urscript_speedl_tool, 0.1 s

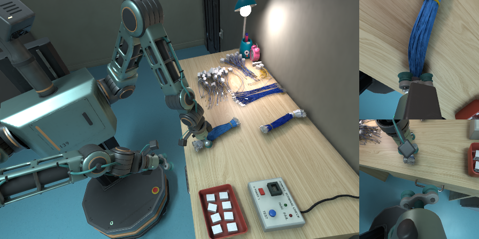R -141 574 393, 58 71 39, 55 1 -84, 40. L 5 623 505, 19 98 10, 49 -1 -87, 40. Camera 637, -11 68 72, 99 16 0

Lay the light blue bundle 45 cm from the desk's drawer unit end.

speedl(in_tool([0.000, 0.000, 0.000, 0.00, 0.00, 0.00]), a=5) # right
rq_move(0) # right
speedl(in_tool([0.000, 0.000, 0.000, 0.00, 0.00, 0.00]), a=5) # left
rq_move(0) # left
